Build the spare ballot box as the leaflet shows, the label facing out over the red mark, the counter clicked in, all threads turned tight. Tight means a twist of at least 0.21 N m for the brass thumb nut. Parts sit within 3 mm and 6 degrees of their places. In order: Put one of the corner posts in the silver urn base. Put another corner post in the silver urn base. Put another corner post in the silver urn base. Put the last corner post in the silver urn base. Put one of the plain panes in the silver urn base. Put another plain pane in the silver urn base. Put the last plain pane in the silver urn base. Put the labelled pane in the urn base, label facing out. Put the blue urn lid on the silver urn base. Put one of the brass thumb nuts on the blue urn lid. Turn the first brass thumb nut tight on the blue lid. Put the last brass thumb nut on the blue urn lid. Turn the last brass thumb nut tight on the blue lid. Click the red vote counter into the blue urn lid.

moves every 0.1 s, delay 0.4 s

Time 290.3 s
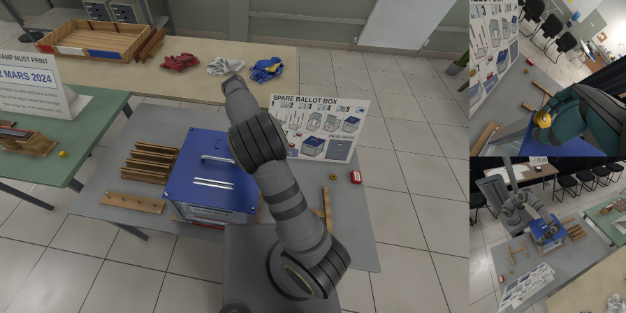C556 R524641364500600500594500465031t513517604i516562606m502560605e509566298 E500556

R500500500500434500500
R500500499500437500500
R500500499500440501500
R500500499500450501500
R502499501501462501500
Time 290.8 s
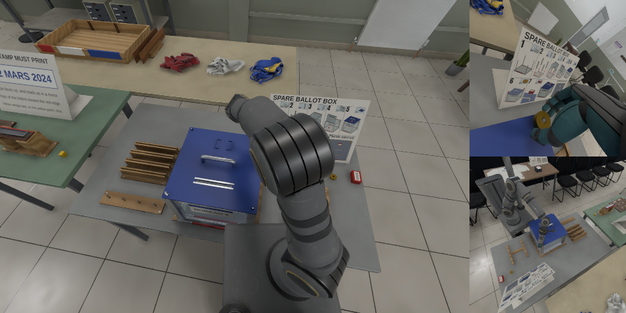C556 R524641365500600499583500556031t513517604i517562606m503561605e519552283 E500556

R502499501501471501500
R502500501500475501500
R502500501500476500500
R501499501500475500500
R500499500500473500500e520501506
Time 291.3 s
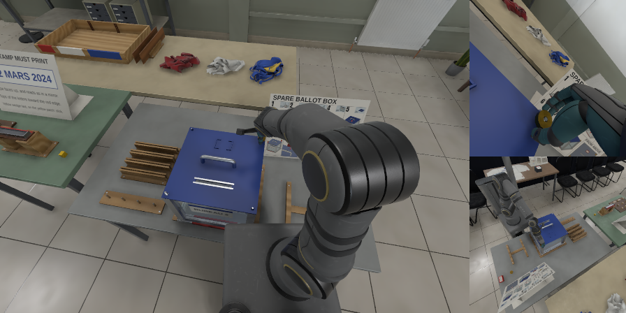C556 R523641364500600499513501599031t513517604i517562606m503561605e532547276 E500556

R500499500500470500500
R501499501500469501500
R500499502500466501500
R500499501500457501500
R500499501500445500500
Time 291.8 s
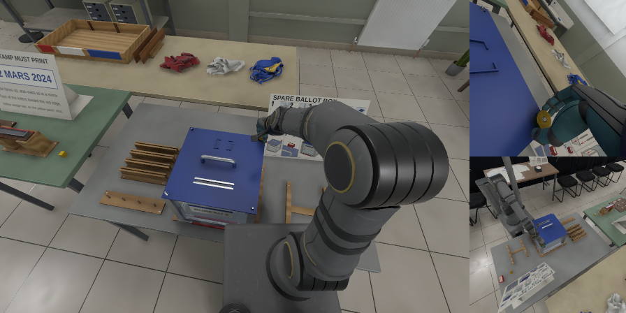C556 R523641364500600500476501597031t513517604i517562606m503561605e539547277 E500556

R501500500500437501500
R502500501500434501500
R502501500500434500500
R502501500500434500500
R501501500500433499500
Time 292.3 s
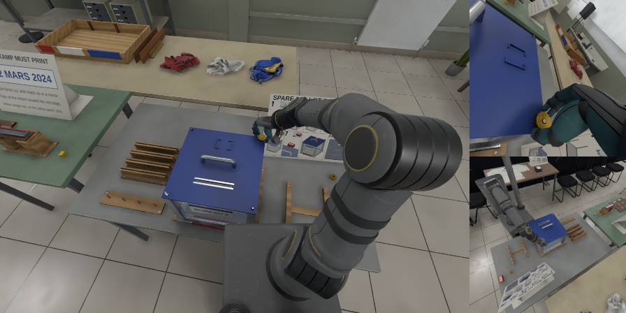C556 R523641364500600500426500567031t513517604i517562606m503561605e548550284 E500556

R502502500499435499500
R502501500499440499500
R501501500499450499500
R501501500500467499500
hold
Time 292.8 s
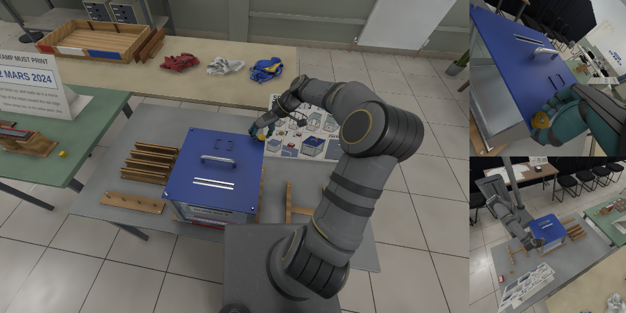C556 R523640364499600501403499474032t513517604i517562606m503561605e557563302 E500556

hold
hold
R500500500500500499500
hold
Rt500504500i501493499m500495500
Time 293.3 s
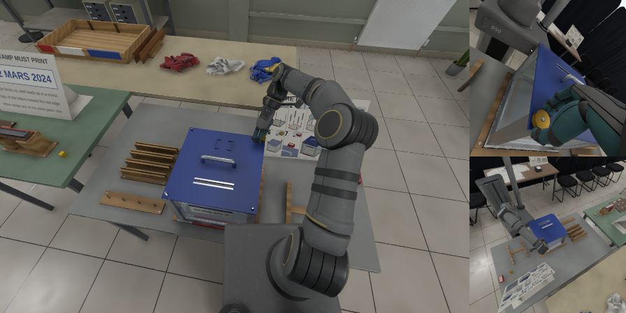C556 R523641364499600500440499420031t513517604i517562606m503561605e553574313 E500556

hold
Rt500504500i500494500m500495500
Rt500499500i499500500m500495500
Rm500495500
Rt500505499i500495499m500499499
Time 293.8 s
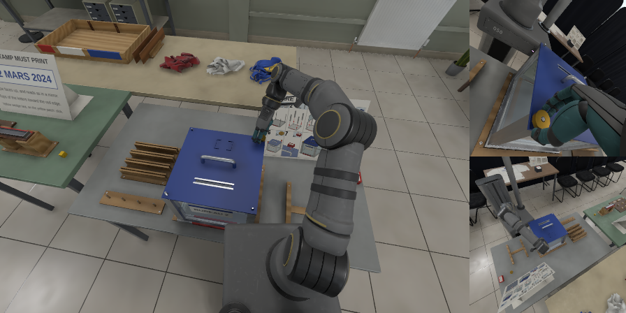C556 R523641364500600500441500419029t513518604i517560606m503560605e552574313 E500556

Rt501515497i500489497m500496498
Rt502520495i500486496m500494497
hold
Rt502519495i499485496m500493498
Rt502519494
Rt502520494i499485495
Rm501494497
Rt502521493i500484494
hold
Rt504522493
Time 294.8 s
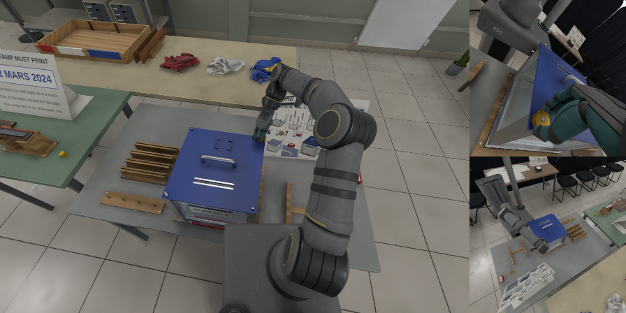C556 R523641364500600500441500419020t512521604i517556605m503553605e553574313 E500556

Ri499486496
hold
hold
Rt503521493
Rm500493497
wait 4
R501500500500516500500
R501500500500533500500
R501500499500551500500
R500500499500560500500
R500499499500566500500
R500499499500568500500
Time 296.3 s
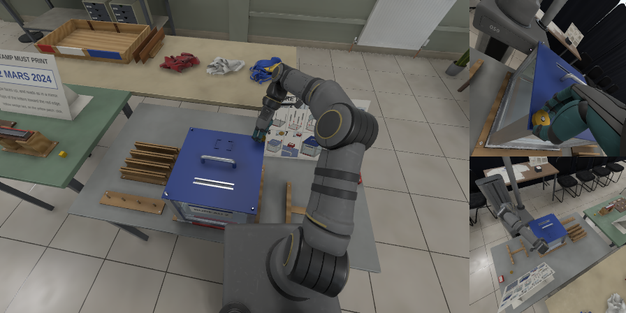C556 R523641364500600500434500425020t513522604i518556606m503553605e553573313 E500556

R500499499500568501500
R499500499500568501500
R499500499500568500500
R499500499500566500500
R500500499500555500500
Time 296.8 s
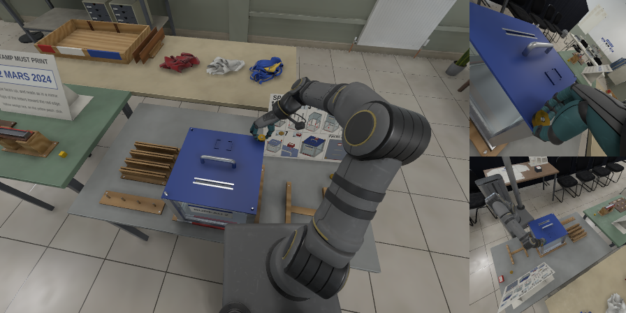C556 R523641364501600500400501508020t512521604i517555606m503553605e556560298 E500556

R500500499500542500500
R499500499500531500500
R499500499500527499500
R499500499500527500500
R499500499500526500500
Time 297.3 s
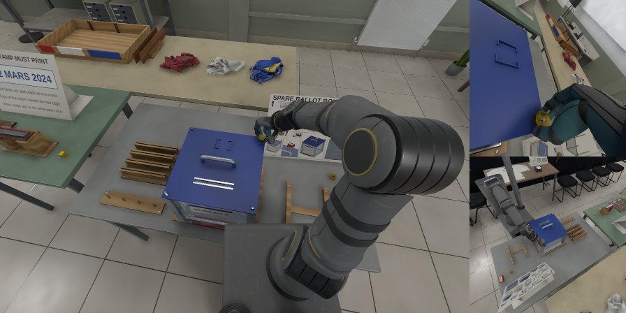C556 R524641364500600500448500585020t511522604i517556606m503554605e546549281 E500556

R499500499500526500500
R499500499500525500500
R499500500500525499500
R499500500500526499500
R499500500500534499500
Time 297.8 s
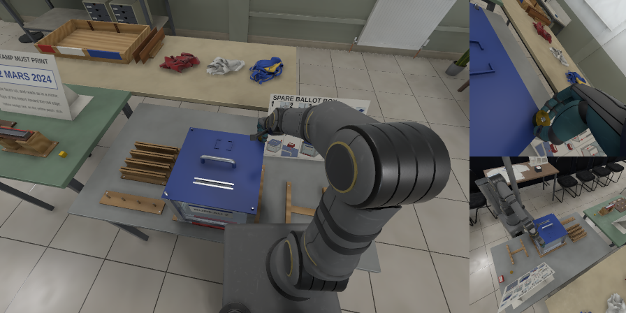C556 R524641364500600500487500599020t511522604i517556606m503554605e538547277 E500556

R499499501500548499500
R499499501501561499500e467511518
R499499501501567499500
R499499501501568499500
R500499501500568500500
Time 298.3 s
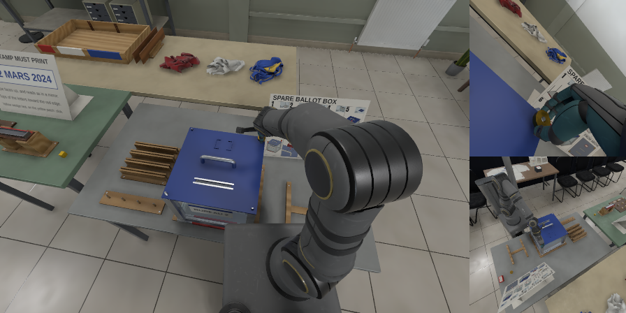C556 R523641364499600499530501595020t511522604i518556606m503554605e532547277 E500556

R500499501500564500500
R500499500500557500500
R499499500499541499500
R499499500499523500500
hold
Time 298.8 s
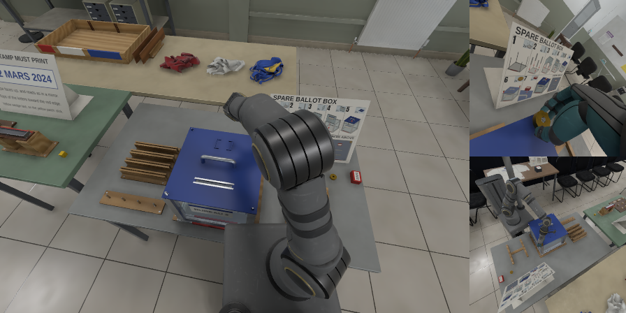C556 R524641364499600500596500527020t509522604i518555606m503554605e518554287 E500556

hold
R499499499500502500500
R499499499500506500500
R500499499500511500500
R500499500500515501500
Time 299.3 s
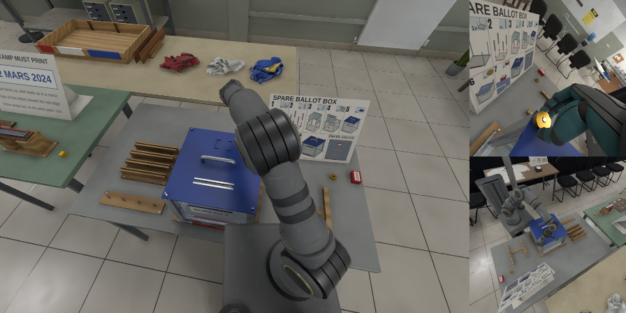C556 R524641364500600500598500481020t505523603i519555606m503556605e512562296 E500556

R499499500500516501500
R499499500
R499499500500506500500
Rt515519495
R499499500t516519495
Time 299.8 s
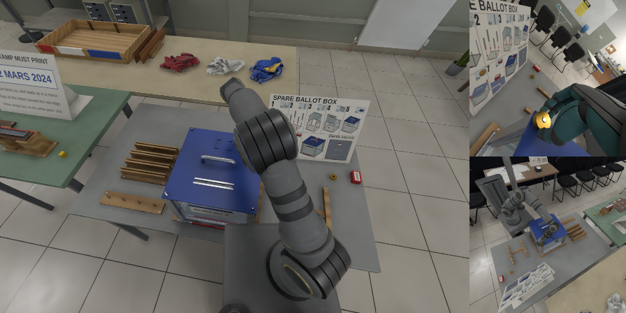C556 R524641364500600500595500469020t504523603i519555606m503556605e512564298 E500556

Ri498491498
R499499500500501501500
R500499500500506501500i498490497
R500499501500511500500m501492497
R502499503500515500500
R502499504500515500500
